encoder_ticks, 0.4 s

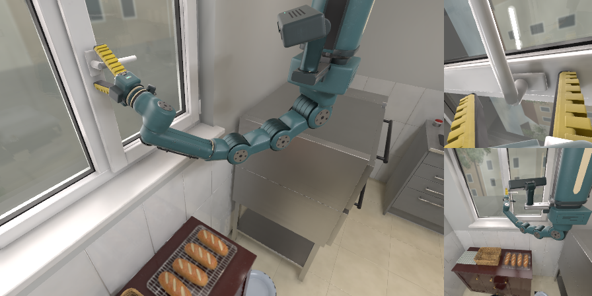R joints 35 60 7 53 -96 -44 -20, 459 -510 1767, 9 -90 42, 1 -42 -91, 92. Torso joints 649. Base. Camera 818 145 1972, -68 -44 -58, -56 83 4
2447,2733,2130,2649,960,1551,1815,92,649,0,0,2048

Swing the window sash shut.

2459,2761,2115,2616,940,1555,1848,92,649,0,0,2048
